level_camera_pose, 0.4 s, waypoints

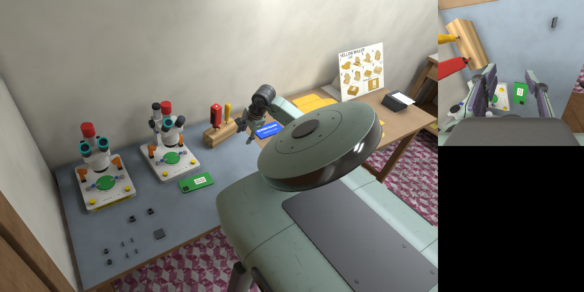R 164 821 931, -14 96 23, 45 27 -85, 55. Base. Camera 1036, 4 69 72, 100 -6 0
R541705483486596523545527415055 B500500500

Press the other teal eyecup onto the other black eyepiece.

R547707484487596523545526415055
